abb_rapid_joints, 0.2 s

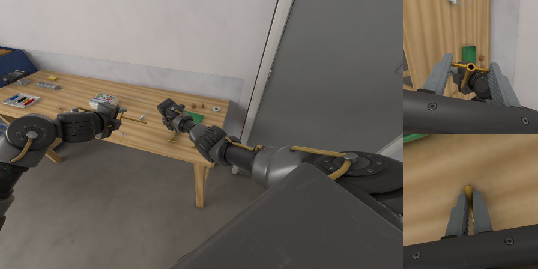R joints 52 2 -15 40 1 -84 -116, 723 -281 20, 14 -22 -97, -84 -54 0, 8. L joints 65 12 -54 90 -54 -46 -25, 682 -41 271, 67 -49 -55, 17 -63 76, 49. Torso joints 777. Camera 117 -44 672, 57 -38 -73, -55 -83 0
T_ROB_R: MoveAbsJ [51.7,2.5,-15.3,39.6,1.5,-83.8,-115.8], vmax, fine, tool0;
T_ROB_R: g_MoveTo 8.1;
T_ROB_L: MoveAbsJ [65.1,11.7,-54.1,89.8,-54.1,-46.3,-25.5], vmax, fine, tool0;
T_ROB_L: g_MoveTo 49.0;
Set_torso [776.7];

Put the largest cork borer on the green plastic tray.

T_ROB_R: MoveAbsJ [50.1,3.1,-13.8,47.4,1.5,-89.3,-115.3], vmax, fine, tool0;
T_ROB_R: g_MoveTo 0.0;
T_ROB_L: MoveAbsJ [65.1,11.7,-54.1,89.9,-54.1,-46.4,-25.4], vmax, fine, tool0;
T_ROB_L: g_MoveTo 39.0;
